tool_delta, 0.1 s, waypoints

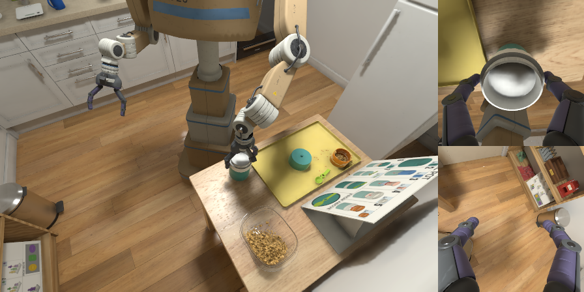R -476 598 614, -27 78 -56, -95 -31 3, 106, tips 0 -62 146, 0 61 147. L 74 709 429, 0 100 0, -91 0 -41, 100, tips 0 59 145, 0 -57 147. Base. Camera 805, -2 82 58, 100 2 0

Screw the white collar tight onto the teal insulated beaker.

R500500500500500500499t500499500i500500500 L500500490500500497499t500500501i500500500 B500500500
